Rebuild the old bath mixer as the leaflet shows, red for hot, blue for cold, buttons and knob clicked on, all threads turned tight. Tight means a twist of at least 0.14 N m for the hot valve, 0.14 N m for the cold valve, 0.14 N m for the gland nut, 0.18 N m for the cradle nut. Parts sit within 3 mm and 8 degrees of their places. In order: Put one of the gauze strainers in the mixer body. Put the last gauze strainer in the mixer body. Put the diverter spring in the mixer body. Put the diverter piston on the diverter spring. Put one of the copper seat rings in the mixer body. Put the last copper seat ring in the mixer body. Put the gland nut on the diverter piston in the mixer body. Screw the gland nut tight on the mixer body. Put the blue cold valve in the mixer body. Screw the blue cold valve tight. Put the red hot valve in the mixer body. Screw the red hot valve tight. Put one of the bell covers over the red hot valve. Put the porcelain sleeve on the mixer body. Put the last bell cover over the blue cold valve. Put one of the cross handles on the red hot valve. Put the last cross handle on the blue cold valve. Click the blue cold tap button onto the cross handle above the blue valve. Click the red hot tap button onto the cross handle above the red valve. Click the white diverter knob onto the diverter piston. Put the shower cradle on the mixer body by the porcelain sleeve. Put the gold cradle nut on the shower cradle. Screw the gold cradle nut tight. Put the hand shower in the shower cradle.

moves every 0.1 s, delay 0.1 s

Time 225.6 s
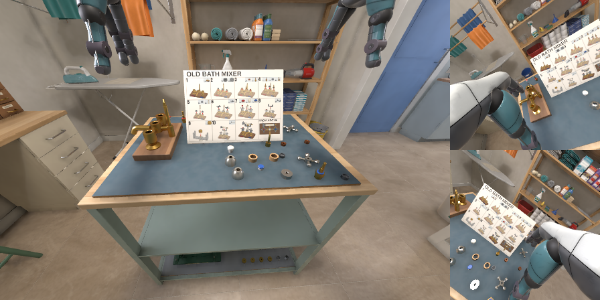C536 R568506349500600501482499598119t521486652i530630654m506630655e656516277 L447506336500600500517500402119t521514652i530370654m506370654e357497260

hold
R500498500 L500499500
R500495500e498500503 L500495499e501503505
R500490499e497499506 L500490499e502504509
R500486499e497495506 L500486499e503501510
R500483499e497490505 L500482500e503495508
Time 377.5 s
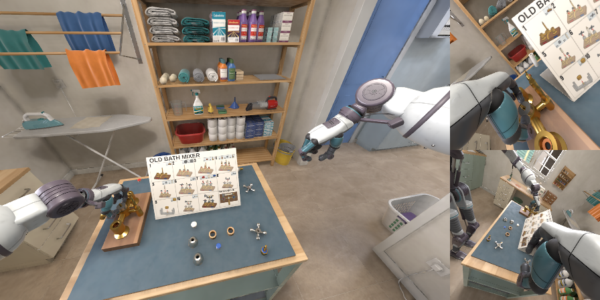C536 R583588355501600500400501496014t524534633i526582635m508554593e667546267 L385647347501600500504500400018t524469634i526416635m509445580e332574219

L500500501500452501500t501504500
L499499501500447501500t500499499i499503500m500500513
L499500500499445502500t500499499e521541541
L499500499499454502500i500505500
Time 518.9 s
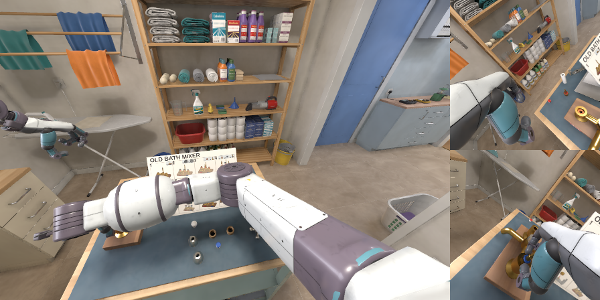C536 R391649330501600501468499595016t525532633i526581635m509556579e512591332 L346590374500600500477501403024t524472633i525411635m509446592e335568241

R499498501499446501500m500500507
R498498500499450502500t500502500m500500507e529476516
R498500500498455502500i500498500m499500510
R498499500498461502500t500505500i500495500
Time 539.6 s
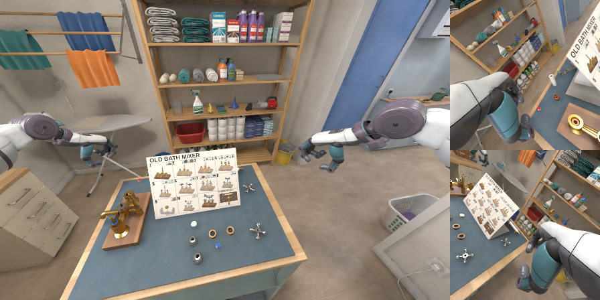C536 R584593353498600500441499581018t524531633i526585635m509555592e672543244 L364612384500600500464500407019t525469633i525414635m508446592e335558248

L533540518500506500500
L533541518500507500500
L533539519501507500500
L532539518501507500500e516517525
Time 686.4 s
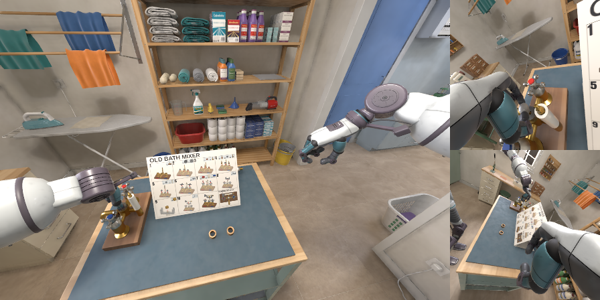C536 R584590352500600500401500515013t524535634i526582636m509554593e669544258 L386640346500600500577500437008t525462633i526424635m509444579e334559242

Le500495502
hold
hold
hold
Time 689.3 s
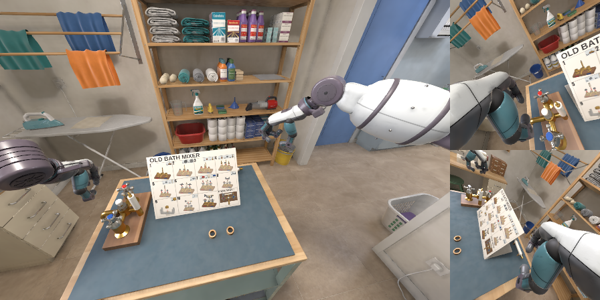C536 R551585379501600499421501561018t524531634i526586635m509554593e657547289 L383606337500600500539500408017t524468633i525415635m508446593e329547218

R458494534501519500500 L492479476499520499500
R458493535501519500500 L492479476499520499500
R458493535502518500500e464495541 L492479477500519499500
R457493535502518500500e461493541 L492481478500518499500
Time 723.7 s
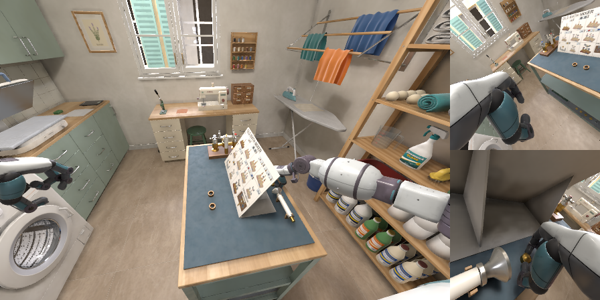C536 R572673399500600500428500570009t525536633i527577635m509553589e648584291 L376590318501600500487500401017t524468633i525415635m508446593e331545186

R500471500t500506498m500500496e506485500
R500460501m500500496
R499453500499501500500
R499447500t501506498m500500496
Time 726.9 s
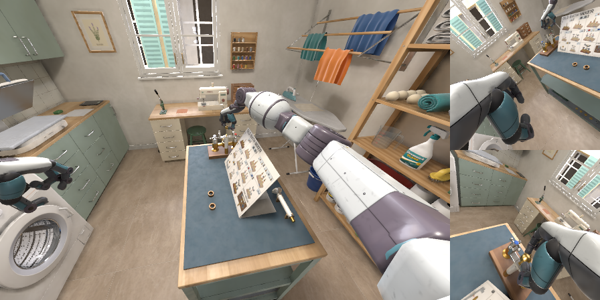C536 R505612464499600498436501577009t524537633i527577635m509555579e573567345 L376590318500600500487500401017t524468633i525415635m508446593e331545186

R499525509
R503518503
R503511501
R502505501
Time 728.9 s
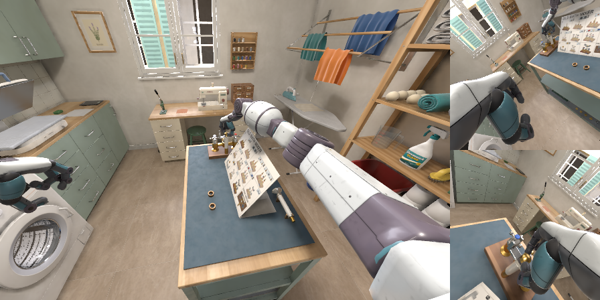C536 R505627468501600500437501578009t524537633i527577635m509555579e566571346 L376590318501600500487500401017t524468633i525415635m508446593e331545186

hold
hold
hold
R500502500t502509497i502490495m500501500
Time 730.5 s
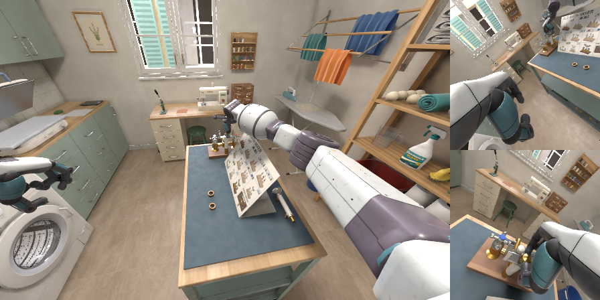C536 R505628468500600500495500600009t524537633i526576635m509556579e570572345 L376590318501600500487500401017t524468633i525415635m508446593e331545186

R500501500500514499500
hold
R501501501499501499500
hold
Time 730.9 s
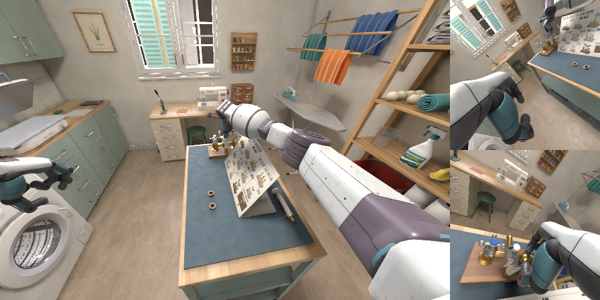C536 R506628467500600500528500596009t524537633i526576635m509556579e565571346 L376590318501600500487500401017t524468633i525415635m508446593e331545186

hold
R500501501
R500501501499499500500t501507497i501493497
R500501501499498500500t501500500i500499500
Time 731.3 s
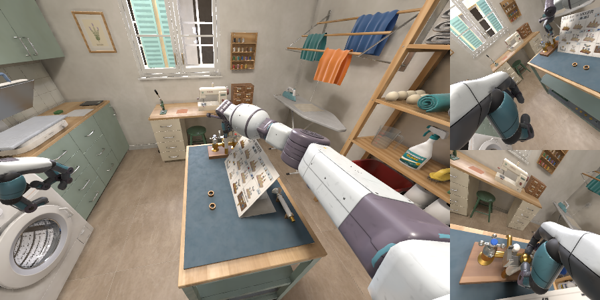C536 R506628468501600500528500596009t524537633i526576635m509556579e564571346 L376590318501600500487500401017t524468633i525415635m508446593e331545186

R501500501499498500500t500499500i500501500
R501500500499498500500
R500501501500488500500t500499500i500501500
R500501501500471500500i500501500e521501498
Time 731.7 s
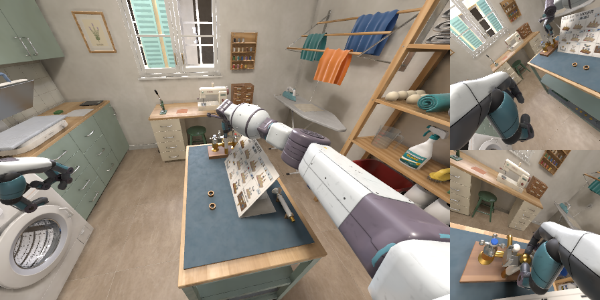C536 R506627467501600500526500597011t524535634i526578635m509556579e564571346 L376590318501600500487500401017t524468633i525415635m508446593e331545186

R500501502499460500500t500495500i499505500m500500501e524498498
R501499502499458501500t500493501i499508500m500499506
R500500501500461502500t500493501m500500507
R500499502500465502500t500499499m500500507
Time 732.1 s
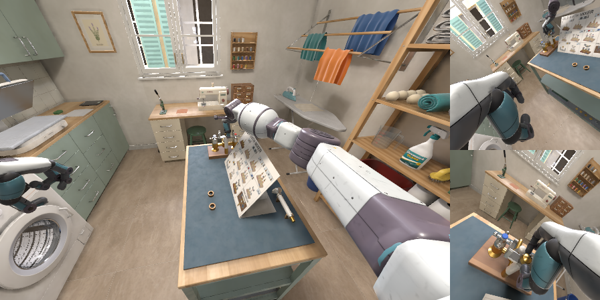C536 R505628467502600499479501598018t524531634i526582635m509555581e571570345 L376589318501600500487500401017t524468633i525415635m508446593e331545186

R498499501500467501500t500506499i500495500m500500509
R497500500499468501500t500510499i501491500
R499500500499473501500t500512500i501490500
R499500500500483501500i500495500
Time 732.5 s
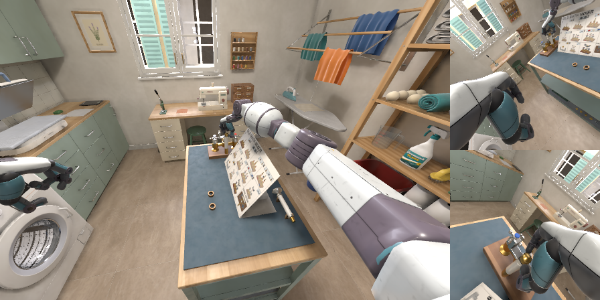C536 R505627468502600500441501581018t524531633i525583635m509555590e567571345 L376589318500600500487500401017t524468633i525415635m508446593e331545186

R500500500500498500500t500496499i500499499
R501501500500515500500t501501497i501494497m500500497e516501497
R501501500500527500500t501506495i502489494m500499496
R502499500500532500500t501510495i502488494
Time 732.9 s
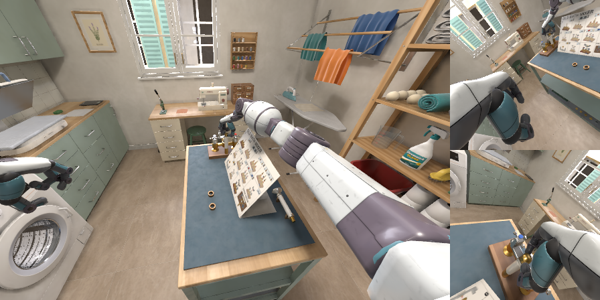C536 R505628468501600500432501573011t524535633i526578635m509555592e564570346 L376590318501600500487500401017t524468633i525415635m508446593e331545186

R501500498500535500500t501512496i502487495m500500496
R501499498501537500500t501512496m500500496e509506499
R501499499501540500500t500507498i501492497m500500499e496512499
R501500498500545499500t500501499i500499499m500500502
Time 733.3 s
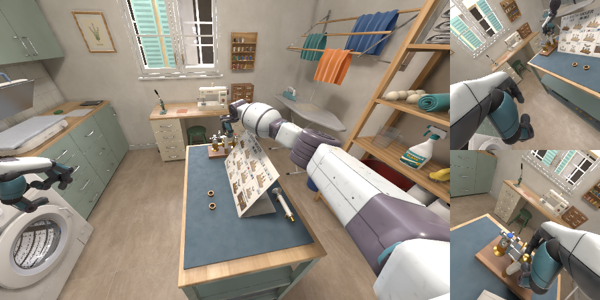C536 R505628468500600499473501596009t524536633i526576635m509554587e571571345 L376590318501600500487500401017t524468633i525415635m508446593e331545186

R501500498500542499500t500499499i500501499m500500503
R501500499501527499500i500501499
R501500501501503499500t500498499
R501500501500478499500i500501500
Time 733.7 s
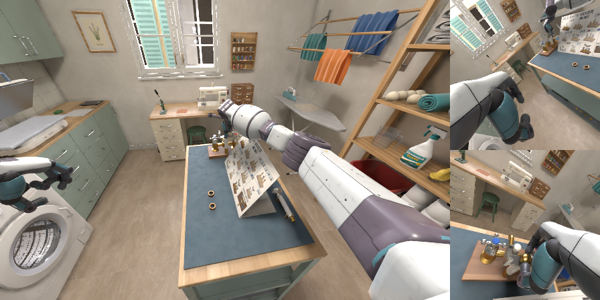C536 R506628467499600500525500597011t524535632i526578635m509554589e565573345 L376590318501600500487500401017t524468633i525415635m508446593e332545186

R501500501499462499500t501495500i500504500
R501500501500457500500t501494501i499507500m500500502
R499499502500459501500t500496501i499506500m500500503
R498499502500463501500t500500501
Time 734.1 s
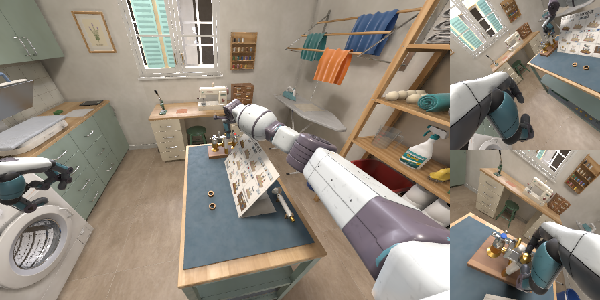C536 R505628468501600499483501599017t524530632i526582635m509554590e570574344 L376589318501600500487500401017t524468633i525415635m508446593e331545186

R498499501500466501500t499502501i500497501m500500502
R498500501500467501500t500506500i501493500
R499500501499471501500t500508500i501490501
R499500500499481501500t500511500i500495500
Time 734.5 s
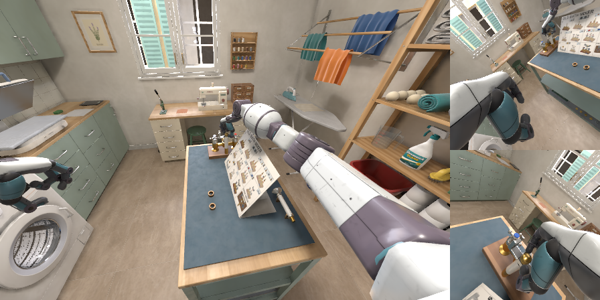C536 R505628468501600500438501579017t524531634i526582635m509554592e566574345 L376590318501600500487500401017t524468633i525415635m508446593e331545186

R499500500500494501500t500504500i500500499
R501501499500512500500t501500498i501497497m500500499
R501500500500525500500t501504496i502491495m500500496
R501501499500532500500t502510495i503487494e529506496
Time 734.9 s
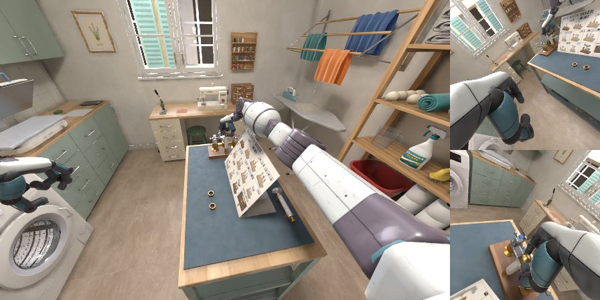C536 R505627468500600500430501572010t524536634i526579635m509554593e562573346 L376590318501600500487500401017t524468633i525415635m508446593e331545186

R501499499500534500500i502488495m500500496
R501499499501536500500t502512496i502487496m500500496
R500499498501538500500m500500496
R501499498501543499500i502487495m500500496e486507500
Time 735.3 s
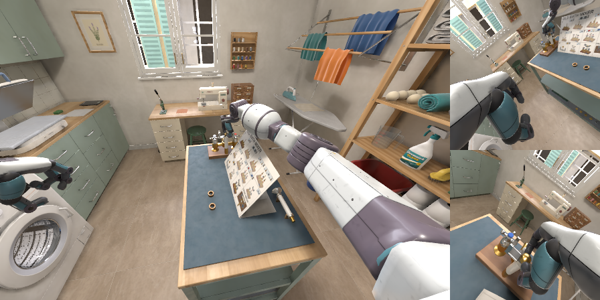C536 R505628468500600499470501595009t524536632i527576634m509554587e570574344 L376590318501600500487500401017t524468633i525415635m508446593e331545186

R501500498500544499500m500500496
R500500499500532499500
R499500500501516498500t502512495m500500496
R500500500
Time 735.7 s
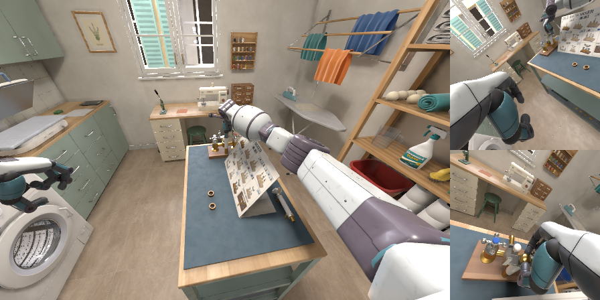C536 R506628467499600499523501597009t524536633i527576635m509554582e564576345 L376590318501600500487500401017t524468633i525415635m508446593e331545186

R500500500500501499500
Rm500502498
hold
Rm500501499
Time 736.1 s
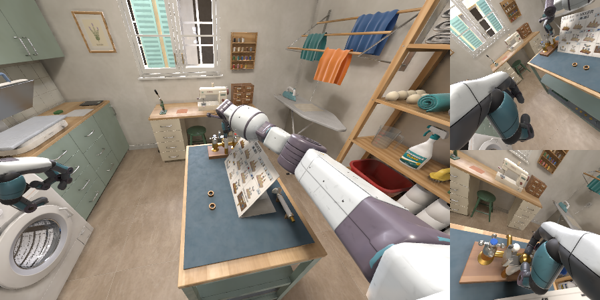C536 R505628467500600500527500596009t524536633i527576635m509555579e562576345 L376590318501600500487500401017t524468633i525415635m508446593e331545186

Rt501506498i501494498m500499500
R500500500500499500500t500499500i500499500m500499501
R499499500500498500500i500501500m500499501
R500500500500497500500
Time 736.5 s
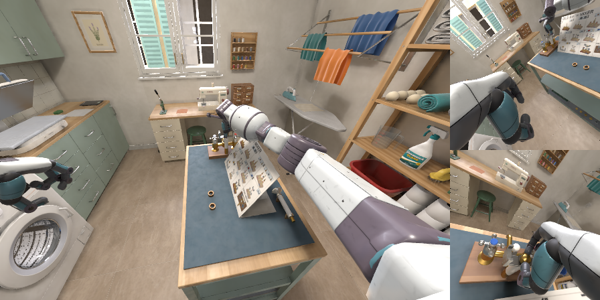C536 R506628467501600500527500596010t524536633i527577636m509555579e563576345 L376590318501600500487500401017t524468633i525415635m508446593e331545186

R500500501500487500500t500499499i500500499
R500500501499470500500t500498499i500501499
R500500501499460501500t500494500i499505499m500500501
R500500501500459501500t500494501i498509500m500499507
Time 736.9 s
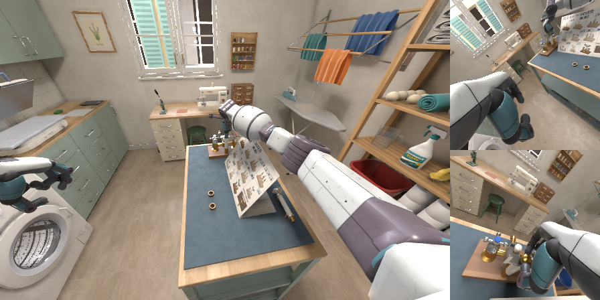C536 R505628467501600499507501600012t524534633i527578635m509555579e567576344 L376590318501600500487500401017t524468633i525415635m508446593e331545186

R500500502500462501500t500497501m500500507
R499500502500464501500t500501500i499503500m500500508
R498500501500466502500t500504500i500495500m499500508
R498501501500468502500t500507500i501490500
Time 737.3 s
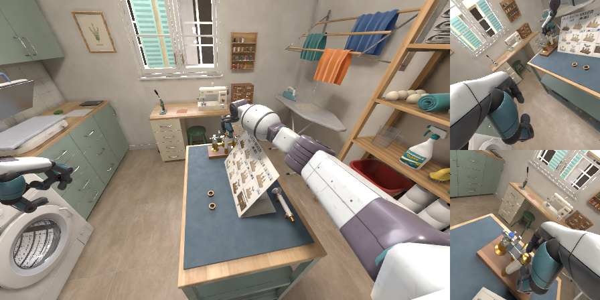C536 R505628468502600499460501592021t524529634i525586635m509554586e568576344 L376589318500600500487500401017t524468633i525415635m508446593e331545186

R499500500499474501500t500510500i501490500m500500504
R499499500499484500500t500510500i500496500
R500500500500500500500t500496500
R501500500500517500500t501500497i501495497m500500498e523507497
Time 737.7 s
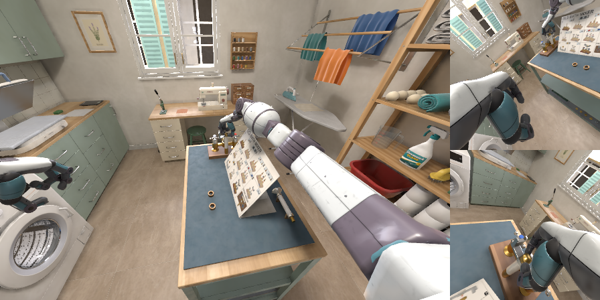C536 R504627468501600500426501567010t524536634i526578636m509554593e559572346 L376590318500600500487500401017t524468633i525415635m508446593e331545186

R501501500500529500500t501506495i502490495m500499496
R502499499500533500500t501511495i502487494
R501499499501535500500t501510496i502489495m500500496
R501499498501536500500t501512496i502487495m500500496
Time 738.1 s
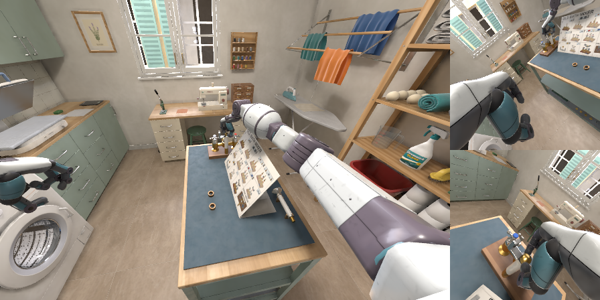C536 R505628468501600499451501587009t524536632i527576634m509553590e568575344 L376590318501600500487500401017t524468633i525415635m508446593e331545186

R501499498501539500500t500507498i501492497m500500499e495505499
R501500498500544500500t500500499i500499500m500500502
R501500499500541499500t500499499i500500499m500500503
R501500499500526498500t500498499i500501499
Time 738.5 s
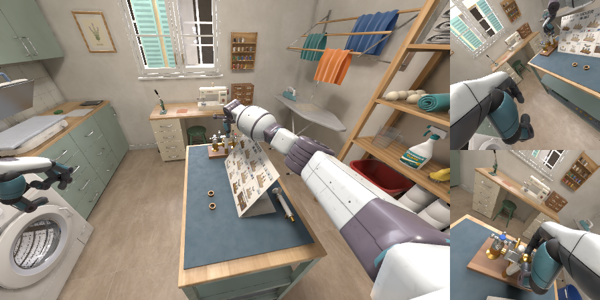C536 R505628468499600499504501600009t524536633i526577635m509553588e567577344 L376590318501600500487500401017t524468633i525415635m508446593e331545186

R500499500500503499500i500501499
R500500501500477499500t500498500i500501500
R501500501500461500500t500495500i499504500
R501500501500457500500t501495501i499508500m500500502
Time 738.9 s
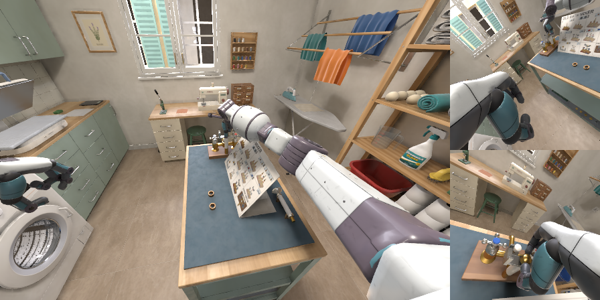C536 R505628468500600499513501599012t524534632i526578634m509553589e565577344 L376590318501600500487500401017t524468633i525415635m508446593e332545186

R500499502500459501500i499508500
R498500502500462501500t500500501i499504500m500501503
R498500501500465501500t500503501i501496501
R498500501500467501500t500506500i501491500
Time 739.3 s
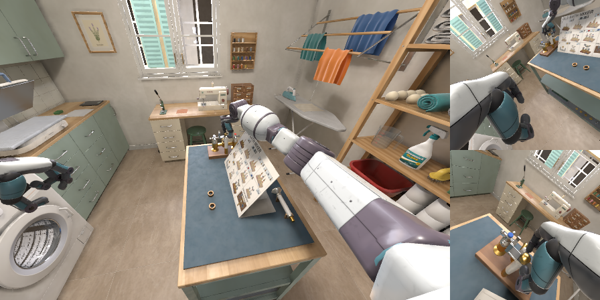C536 R505628468502600499457501590021t524529633i525586635m509554591e568577344 L376590318500600500487500401017t524468633i525415635m508446593e331545186

R499500501500471501500t500509500i501490500
R499500500499481501500t500510500i500495500
R500500499499496501500t500504500i500499500
R501500500500514500500t500501498i501495498m500500498
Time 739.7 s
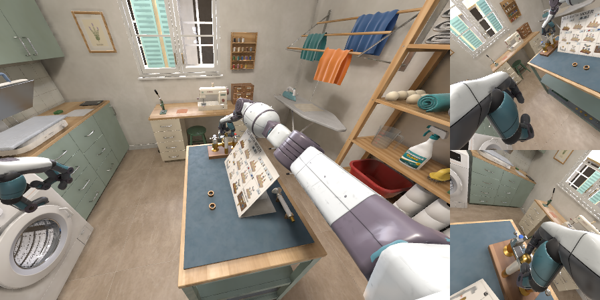C536 R504628468501600500426500567010t524536634i526578635m509554593e559573346 L376590318500600500487500401017t524468633i525415635m508446593e331545186

R501501500500527500500t501505495i502490494m500499496
R501500500500533500500t501509495i502487494
R501499499500534500500i502489495m500500496e521505497
R501499498501537500500t501512496i502486495m500500496
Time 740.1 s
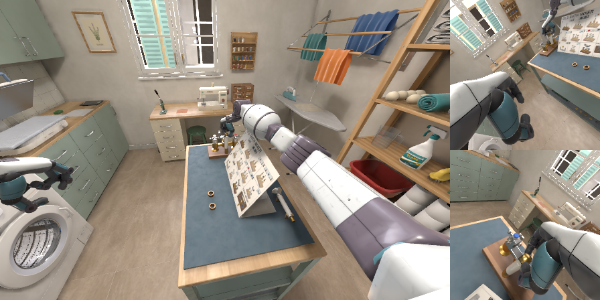C536 R505628468500600499449501586009t524536632i526577634m509554589e566577344 L376590318501600500487500401017t524468633i525415635m508446593e331545186

R501499498501540499500m500500496e498505499
R501499498500545499500m500500496e479507500
R500500498500541499500m500500496
R500500499500527499500
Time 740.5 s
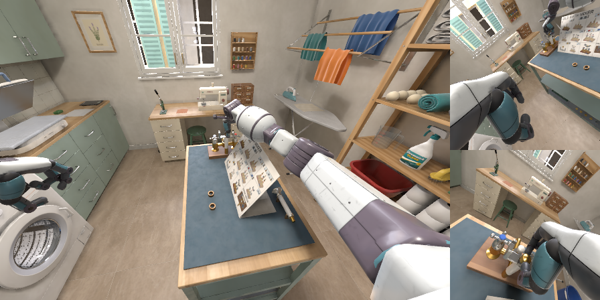C536 R505628467500600500494501600008t524536633i526576635m509554585e566579343 L376589318501600500487500401017t524468633i525415635m508446593e331545186

R500500499500512499500i503486493m500500496
hold
hold
Rm500502499
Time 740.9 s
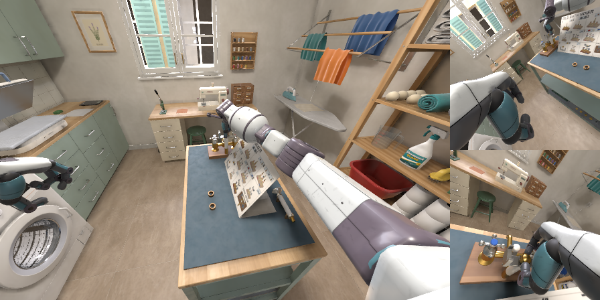C536 R506628467500600500528500596008t524536633i527576636m509554580e561579344 L376590318501600500487500401017t524468633i525415635m508446593e331545186

R500500500
Rt501511496i501488494
Rt501505499i501495498m500499500
R500500500500499500500t500499500i501500500
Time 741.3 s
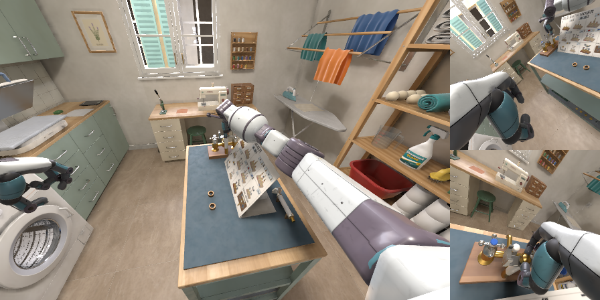C536 R506628467501600500527500596009t524536633i527576636m509556579e561579344 L376590318501600500487500401017t524468633i525415635m508446593e331545186

R500500500500498500500i501501500
R500501500500496500500
R500501501499483500500t500499500i500501500
R500501502499466500500t500497500i500502500
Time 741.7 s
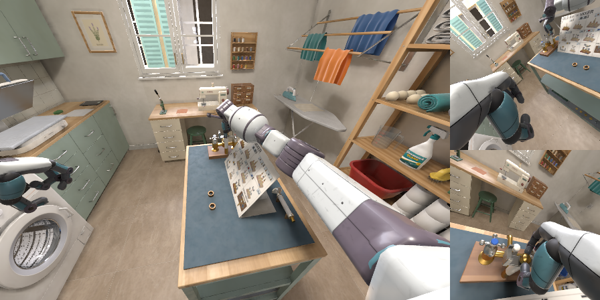C536 R505627467501600500525500597011t524535633i527578636m509555579e562579344 L376590318501600500487500401017t524468633i525415635m508446593e331545186

R500500502500458501500t500493501i499507499m500499503
R501499501500458501500i498506499m500500511
R500499501500461502500t501507498i500493497m500500512
R499499502500463502500t501516496i502485496m500501505
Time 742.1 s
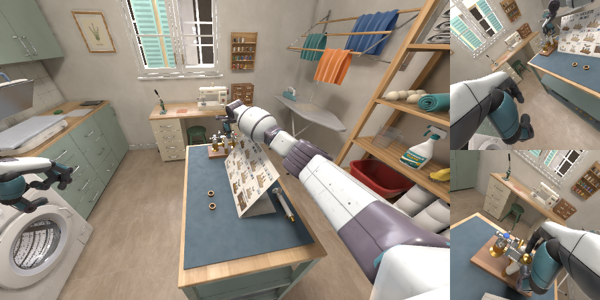C536 R505628467502600499474501597019t524529634i526583635m509554583e567580343 L376590318501600500487500401017t524468633i525415635m508446593e331545186

R498500501500472501500t500504499i500498500m500500505
R497499500500483501500i500500501
R499500499500502501500t500503499i500496499m500500501
R501500499500521500500t501510497i501490496m500500496
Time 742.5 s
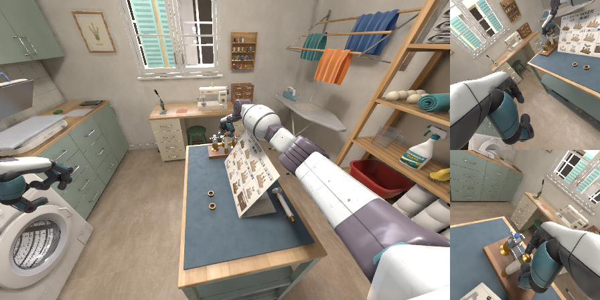C536 R505628468501600500440501580011t524535633i527578635m509554591e564578344 L376590318501600500487500401017t524468633i525415635m508446593e331545186

R501500499500533500500t502513495i502488494e511513495
R501499499500538500500m500500496
R500499499500542500500t501505498i501494498m500500499
R500499499500545499500t500499500i500500501m500500502
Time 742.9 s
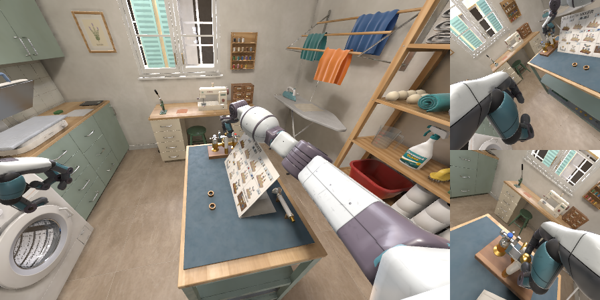C536 R505628468500600499473501596008t524537632i526577634m509554588e567581343 L376590318501600500487500401017t524468633i525415635m508446593e331545186

R500499499501541499500i500501500m500500503
R500499499501527498500t500499500i500501500
R500500500500505498500t500499500i500501500
R500500502500479499500t500498500i500501500
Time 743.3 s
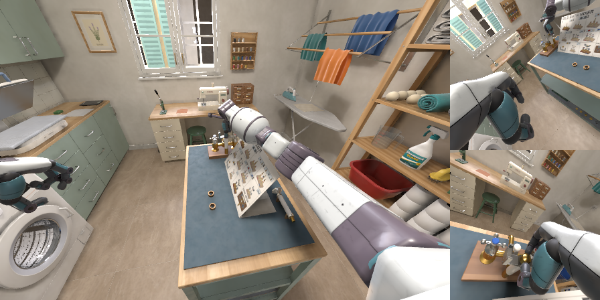C536 R506628467500600500525500597011t524535633i526578635m509554590e561582343 L376590318501600500487500401017t524468633i525415635m508446593e331545186

R501500502500462500500t500494501i499505500
R501500501500457500500t500494500i499507499m500500501
R500499501500458501500t501499500i500498500m500500503
R499500501500461501500t501500500
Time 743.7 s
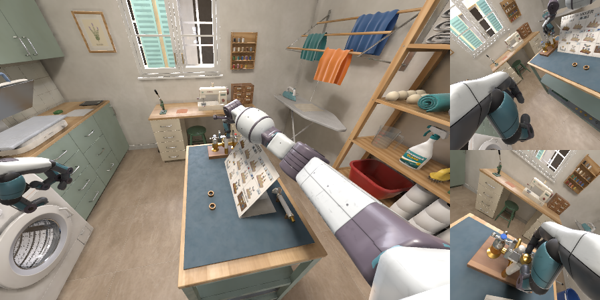C536 R505628467502600499484501599018t524530633i526583635m509554590e566582343 L376589318501600500487500401017t524468633i525415635m508446593e331545186

R498500502499464502500i500496501
R498500501499475502500t500499500
R499499500500490501500t500504499i501498499m500500499
R501500499500510500500t500509498i501493497m500500496
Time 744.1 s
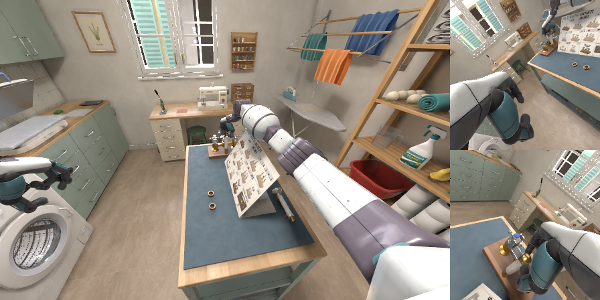C536 R505628468501600499440501580017t524530633i526579636m509554593e563579344 L376590318501600500487500401017t524468633i525415635m508446593e331545186

R501500499500525500500t500501500i500499500m499500500
R501500499500535500500t500501501
R502499499501541500500t500501500i500499500m500500502e501513496
R501500498501544500500t500502499m501500499
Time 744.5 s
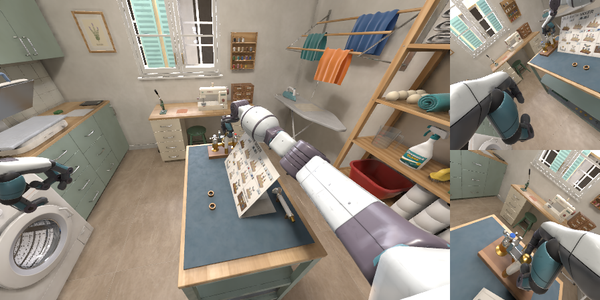C536 R505628468501600499464501593013t524533633i526578635m508554592e566582343 L376590318501600500487500401017t524468633i525415635m508446593e331545186

R500500498501546499500t500500499i500499499m501500498
R500499499501536498500t500499500i500500499
R499499500501520499500t500498500i500501499
R500500501500494499500
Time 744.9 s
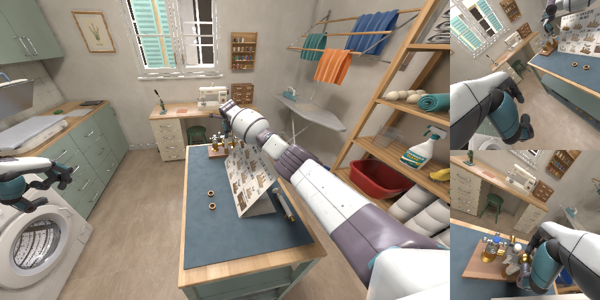C536 R506628467500600500521501598012t524534633i526578635m509554591e560584342 L376590318501600500487500401017t524468633i525415635m508446593e331545186

R500500501499471499500t500496501i499503500
R501500501500458499500t500497500
R501499502500457501500t500499500i500502500
R500500502500459501500t500504500i500497501m499500502e507492502
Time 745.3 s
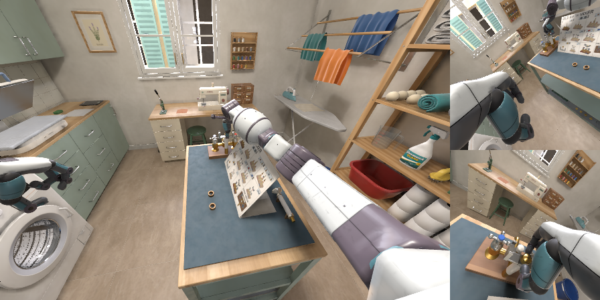C536 R505628467501600499493501600016t524530633i526581634m509554591e564584342 L376590318501600500487500401017t524468633i525415635m508446593e331545186

R498500502500461501500t500508501
R498500501500468501500t500510501i500496501
R499499500500480502500t500504500i500501500
R500500500500498501500t501501498i501496498m500500499
